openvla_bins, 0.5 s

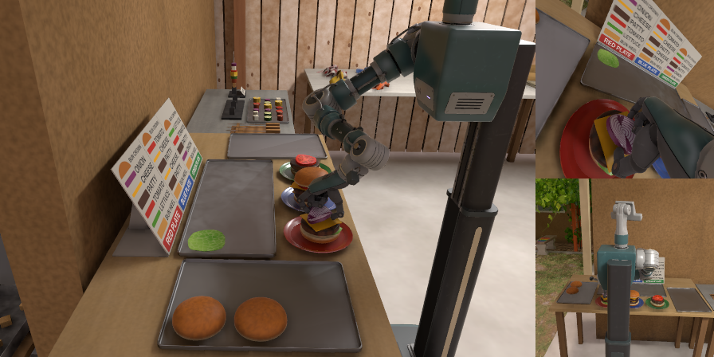R 140 101 1124, -2 90 44, -93 -18 32, 36, tips 15 11 111, 15 82 111, 6 43 73, -10 41 65, -21 40 58. Base. Camera 639, 2 -90 -43

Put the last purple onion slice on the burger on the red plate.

128 123 127 128 128 128 105 129 124 135 128 133 135 128 128 129 128 128 128 128 127 129 128 128 128
